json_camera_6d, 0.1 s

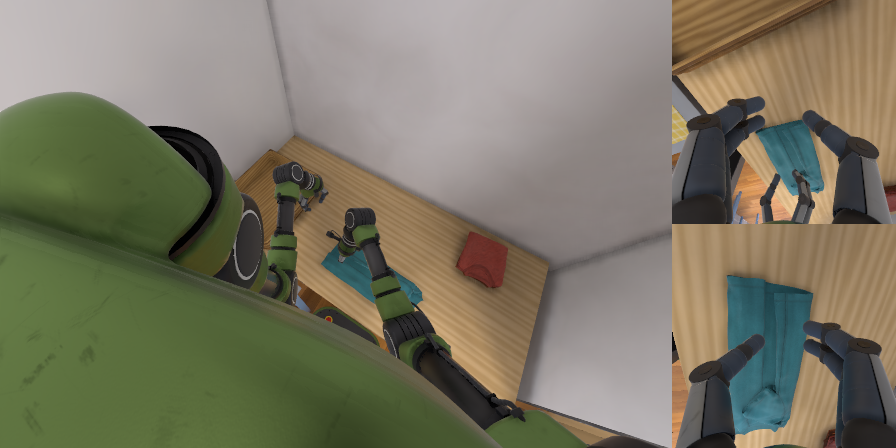R 39 96 906, -3 21 98, 39 -90 21, 42, tips 0 -30 145, 12 29 147, -12 29 147. L -89 -83 928, -1 45 89, 87 -44 23, 41, tips 0 29 145, 12 -29 147, -12 -29 147. Base. Camera 990, 0 -45 -89
{"right": {"position": [0.039, 0.096, 0.906], "rotation": [-0.918, -0.393, 0.053, 0.395, -0.895, 0.205], "gripper": 0.042, "thumb": [0.000, -0.030, 0.145], "index": [0.012, 0.029, 0.147], "middle": [-0.012, 0.029, 0.147]}, "left": {"position": [-0.089, -0.083, 0.928], "rotation": [-0.497, -0.776, 0.388, 0.868, -0.441, 0.229], "gripper": 0.041, "thumb": [0.000, 0.029, 0.145], "index": [0.012, -0.029, 0.147], "middle": [-0.012, -0.029, 0.147]}, "base": [0.000, 0.000, 0.000]}

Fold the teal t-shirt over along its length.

{"right": {"position": [0.035, 0.113, 0.902], "rotation": [-0.670, -0.701, 0.244, 0.742, -0.634, 0.219], "gripper": 0.042, "thumb": [0.000, -0.030, 0.146], "index": [0.012, 0.029, 0.147], "middle": [-0.012, 0.029, 0.147]}, "left": {"position": [-0.077, -0.070, 0.937], "rotation": [-0.356, -0.834, 0.421, 0.935, -0.317, 0.161], "gripper": 0.042, "thumb": [0.000, 0.030, 0.145], "index": [0.012, -0.029, 0.147], "middle": [-0.012, -0.029, 0.147]}, "base": [0.000, 0.000, 0.000]}
